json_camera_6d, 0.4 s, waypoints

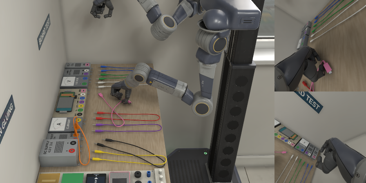R -167 -347 1724, -1 83 55, -100 1 -3, 6, tips 17 32 106, 18 62 108, 6 43 74, -10 40 66, -21 39 60. L -81 50 1739, -21 89 41, 59 45 -67, 7, tips 17 -31 107, 18 -62 108, 7 -44 74, -10 -40 66, -22 -39 60. Base. Camera 999, 1 -84 -55
{"right": {"position": [-0.167, -0.347, 1.724], "rotation": [0.029, 0.551, -0.834, -1.000, 0.011, -0.027], "gripper": 0.006, "thumb": [0.017, 0.032, 0.106], "index": [0.018, 0.062, 0.108], "middle": [0.006, 0.043, 0.074], "ring": [-0.010, 0.040, 0.066], "little": [-0.021, 0.039, 0.060]}, "left": {"position": [-0.081, 0.050, 1.739], "rotation": [0.782, -0.101, 0.615, 0.587, 0.449, -0.673], "gripper": 0.007, "thumb": [0.017, -0.031, 0.107], "index": [0.018, -0.062, 0.108], "middle": [0.007, -0.044, 0.074], "ring": [-0.010, -0.040, 0.066], "little": [-0.022, -0.039, 0.060]}, "base": [0.000, 0.000, 0.000]}

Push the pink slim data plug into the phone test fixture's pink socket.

{"right": {"position": [-0.166, -0.347, 1.725], "rotation": [0.029, 0.551, -0.834, -1.000, 0.012, -0.026], "gripper": 0.006, "thumb": [0.017, 0.032, 0.106], "index": [0.017, 0.062, 0.108], "middle": [0.006, 0.043, 0.075], "ring": [-0.010, 0.041, 0.066], "little": [-0.020, 0.039, 0.060]}, "left": {"position": [-0.065, -0.031, 1.646], "rotation": [0.678, 0.001, 0.736, 0.670, 0.412, -0.618], "gripper": 0.007, "thumb": [0.017, -0.031, 0.107], "index": [0.018, -0.062, 0.108], "middle": [0.007, -0.044, 0.073], "ring": [-0.010, -0.040, 0.066], "little": [-0.021, -0.039, 0.059]}, "base": [0.000, 0.000, 0.000]}
